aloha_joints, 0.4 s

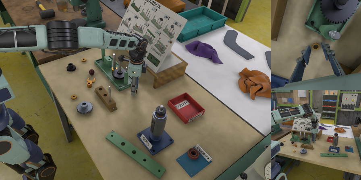R joints -132 -77 -128 65 -60 63 58, 608 -247 29, 0 0 -100, 79 61 0, 42. Torso joints 441. Base. Camera 65 -837 826, 48 52 -71, 76 -64 5
[-2.301, -1.351, -2.233, 1.141, -1.047, 1.099, 1.007, 0.30, 0.441, 0.000, 0.000, 0.000]

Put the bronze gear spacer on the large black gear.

[-2.304, -1.361, -2.238, 1.137, -1.052, 1.091, 1.007, 0.30, 0.441, 0.000, 0.000, 0.000]
